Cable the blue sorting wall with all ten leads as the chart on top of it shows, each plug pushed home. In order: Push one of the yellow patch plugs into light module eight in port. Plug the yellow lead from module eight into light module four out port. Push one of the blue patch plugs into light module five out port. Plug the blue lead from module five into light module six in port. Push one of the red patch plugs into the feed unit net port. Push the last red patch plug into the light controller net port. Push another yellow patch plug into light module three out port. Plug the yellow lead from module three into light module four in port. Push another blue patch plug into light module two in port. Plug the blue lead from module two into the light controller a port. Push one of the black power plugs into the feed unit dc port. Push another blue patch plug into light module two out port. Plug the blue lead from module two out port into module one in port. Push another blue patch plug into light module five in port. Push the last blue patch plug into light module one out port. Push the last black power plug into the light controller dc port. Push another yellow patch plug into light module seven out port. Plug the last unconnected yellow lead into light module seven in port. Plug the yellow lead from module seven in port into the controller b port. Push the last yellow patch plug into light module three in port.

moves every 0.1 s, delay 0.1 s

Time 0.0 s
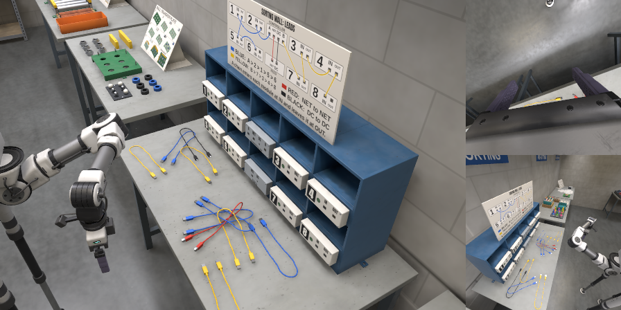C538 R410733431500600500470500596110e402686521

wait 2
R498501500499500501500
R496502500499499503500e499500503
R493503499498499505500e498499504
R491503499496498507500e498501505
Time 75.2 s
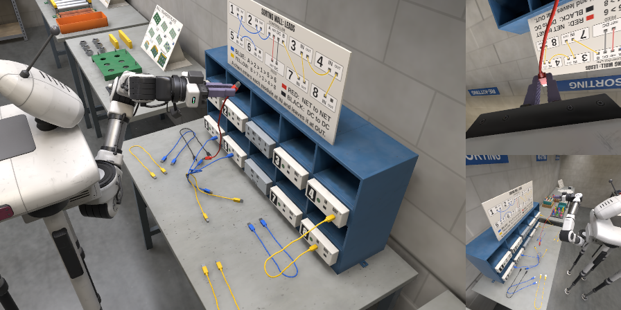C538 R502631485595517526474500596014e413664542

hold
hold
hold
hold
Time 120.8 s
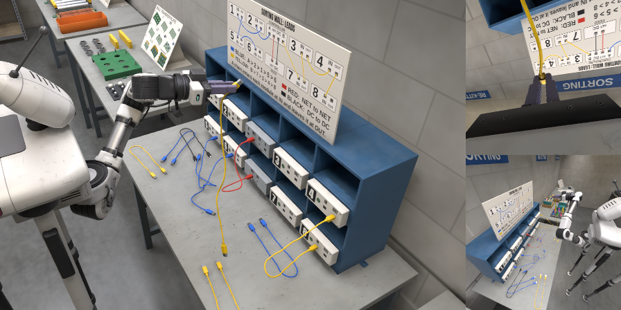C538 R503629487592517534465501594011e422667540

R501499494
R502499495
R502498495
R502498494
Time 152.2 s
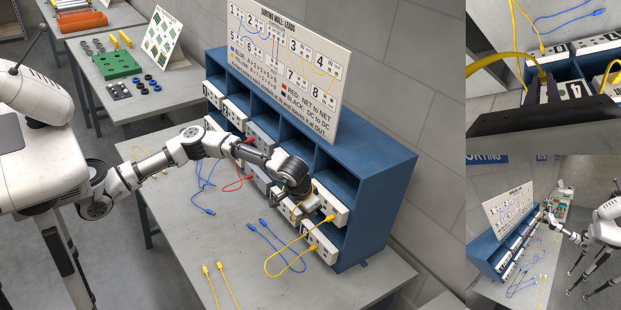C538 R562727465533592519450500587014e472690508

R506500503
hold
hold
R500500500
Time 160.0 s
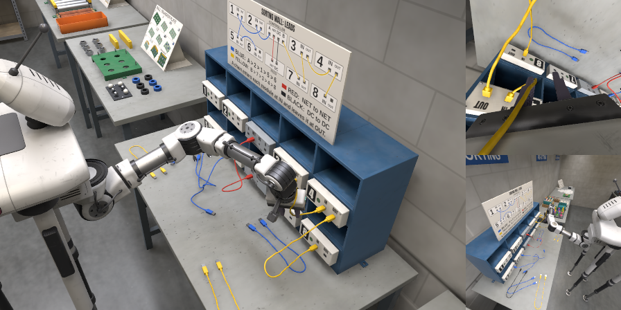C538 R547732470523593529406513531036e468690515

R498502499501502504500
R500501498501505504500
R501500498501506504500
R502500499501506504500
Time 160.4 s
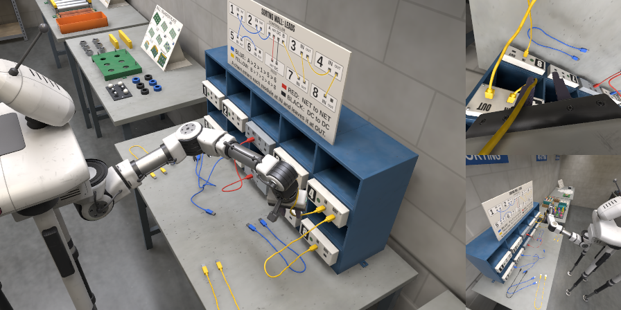C538 R548731469522593528407511535036e469690514

R503500498501506504500
R504499498501507504500
R504498497501507503500
R505498497502506502500
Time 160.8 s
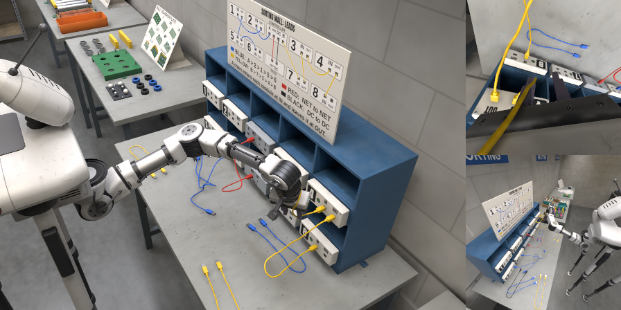C538 R549731469520594528410507543035e470690512

R506498498502506502500
R506498498501506502500
R505498498501506501500
R505498497501506501500e501496495
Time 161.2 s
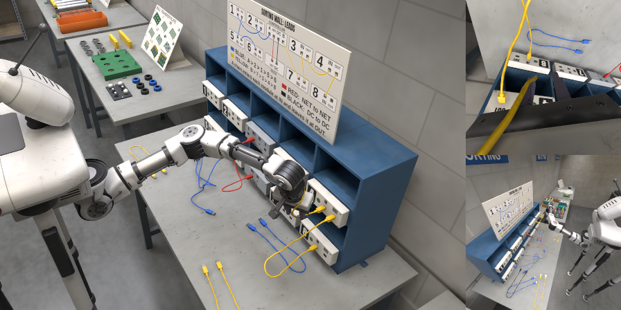C538 R551730468520594528414503550035e471690510

R505497497502506501500
R505497497502506501500
R505497498502506501500
R505497498501506502500
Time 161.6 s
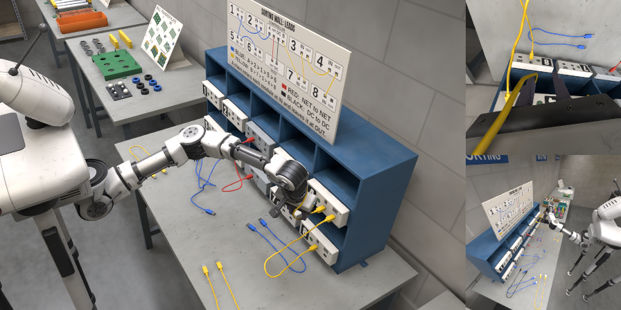C538 R553729467521594528418501558035e472689508

R505497497502506502500
R505497497502506501500
R505498498502507501500
R505497499501507500500
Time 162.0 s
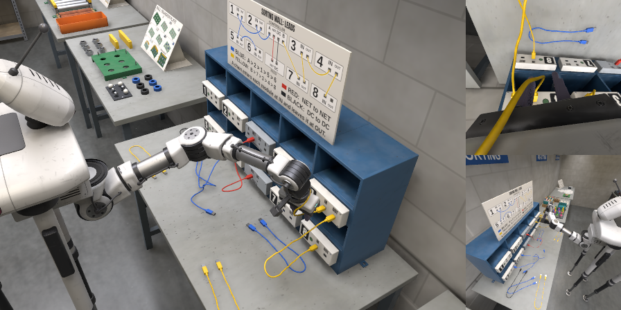C538 R555728466521594528423498564035e473689505

R505497499501507500500
R505497499502507500500
R505498500502507499500
R505498500501507499500
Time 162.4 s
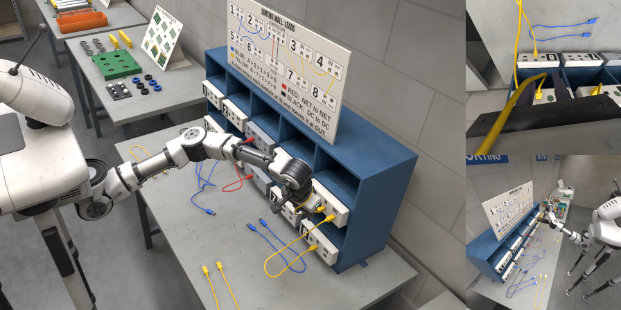C538 R557727465524593527430497572035e473689505

R504498500501507499500
R505497500501507499500
R505498500501507499500
R505498501501507499500
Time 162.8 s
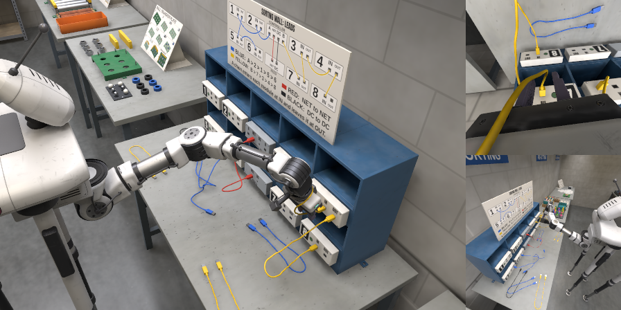C538 R559727465528593525438498578035e473689506

R505498501501507499500e498497502
R505497501501507499500
R506497502501506499500
R508498503501506499500
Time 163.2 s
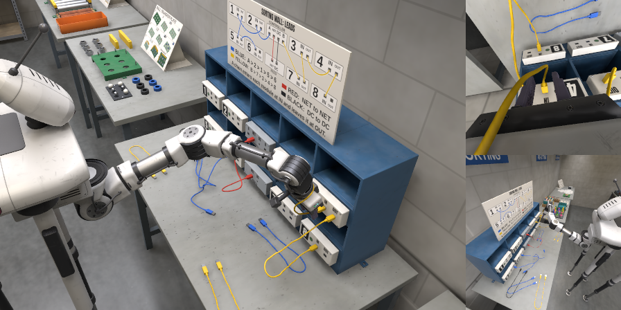C538 R561726466532592523446498584035e472689507

R512499505501504499500
R515499507
R515499508501501499500
R513499507
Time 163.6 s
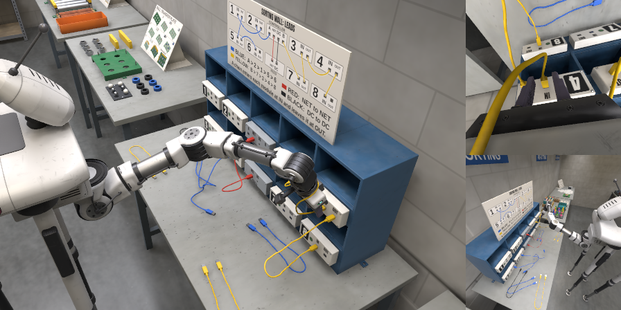C538 R566725468534592522450498586035e473690506

R507499504
hold
hold
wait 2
R501499499
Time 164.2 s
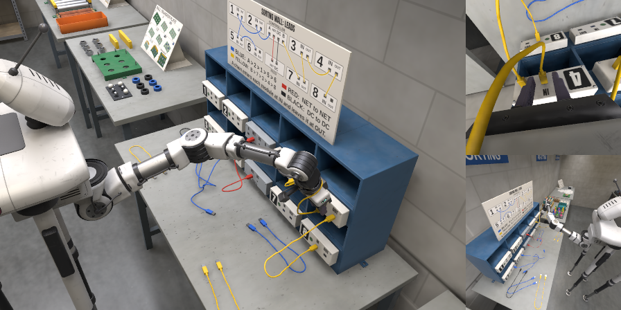C538 R569725470535591522450498587035e474690505

hold
hold
hold
R498496500500500499500
R496492501499501498472
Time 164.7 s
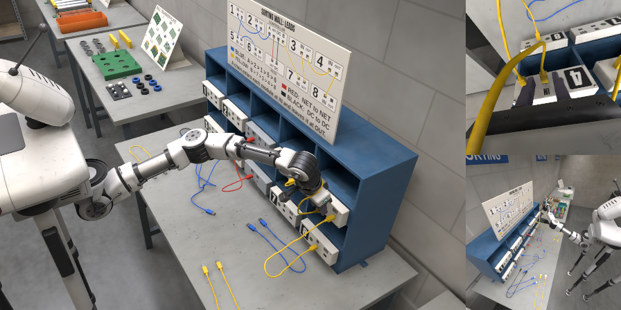C538 R569725469535591522450498587035e474690504

R492492507e492493513
R489496514
R487499519
R487501520
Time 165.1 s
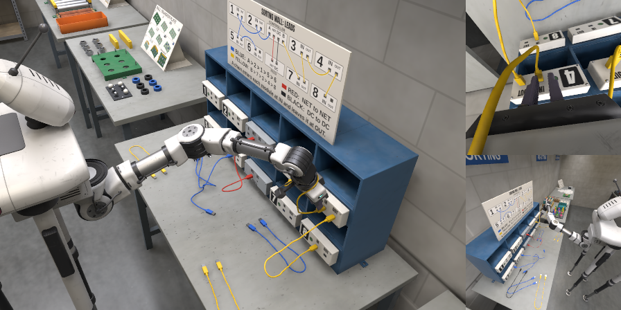C538 R566723472537591521451500587012e471688509

R486501519500499501500
R484502517500497501500
R480505512500493501500e489496515
R476508507500489502500
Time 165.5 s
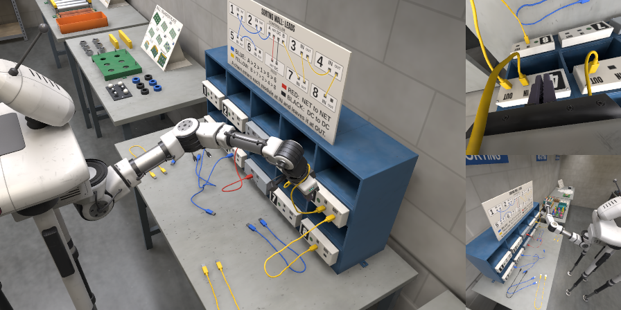C538 R561723480536591521449500586003e466689517

R474510503499486503500
R473511500499484503500
R473512499499484503500
R472512499499484504500
